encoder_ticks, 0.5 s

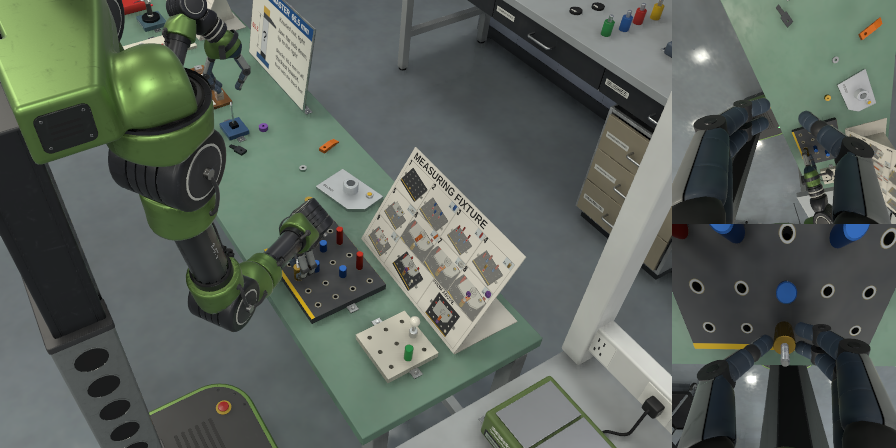R joints -33 3 76 38 -66 104, 397 57 60, 0 -2 -100, 13 -99 2, 23, tips 0 -21 145, 12 20 147, -12 19 147. L joints 44 9 120 39 -108 130, 421 460 354, 0 0 -100, 90 -43 0, 32, tips 0 25 146, 12 -24 147, -12 -24 146. Torso joints 816. Base. Camera -75 -942 1367, 35 60 -72, 86 -50 0
1672,2083,2916,2485,1300,3226,23,0,-21,145,12,20,147,-12,19,147,2551,2146,3417,2493,824,3525,32,0,25,146,12,-24,147,-12,-24,146,816,0,0,2048

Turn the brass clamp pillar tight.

1656,2233,2719,2376,879,2586,26,0,-21,145,12,20,147,-12,20,147,2552,2145,3418,2494,823,3525,32,0,25,146,12,-23,147,-12,-24,146,816,0,0,2048
